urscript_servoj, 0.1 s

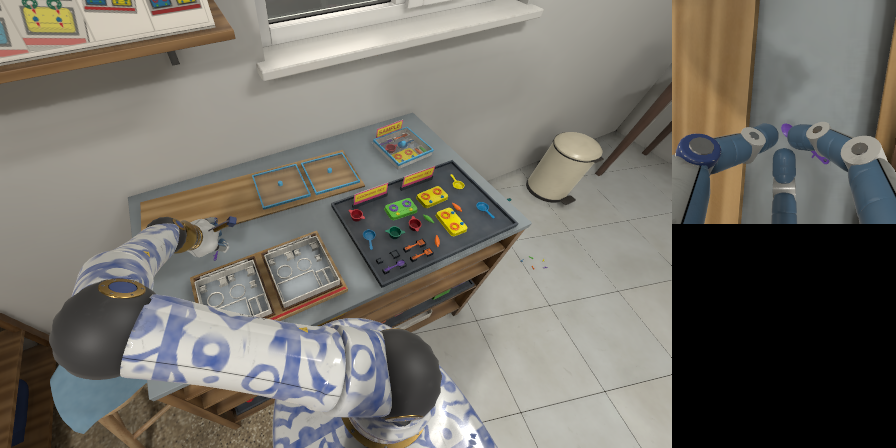R joints -66 63 -50 97 32 23 -135, 599 188 65, 48 -27 -83, -71 44 -55, 10, tips 0 -14 146, 10 6 146, -11 7 146. Torso joints 515. Base. Camera 7 118 781, 55 -27 -79, -44 -90 0
servoj([-1.1545, 1.0917, -0.8796, 1.6888, 0.5526, 0.3937, -2.3587])
rq_move(237)
set_thumb([0.000, -0.014, 0.146])
set_index([0.010, 0.006, 0.146])
set_middle([-0.011, 0.007, 0.146])
set_torso([0.515])
set_base([0.000, 0.000, 0.0000])

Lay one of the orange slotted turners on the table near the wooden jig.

servoj([-1.1267, 0.9856, -0.8747, 1.8339, 0.5450, 0.3496, -2.3786])
rq_move(234)
set_thumb([0.000, -0.015, 0.147])
set_index([0.012, 0.007, 0.147])
set_middle([-0.012, 0.007, 0.147])
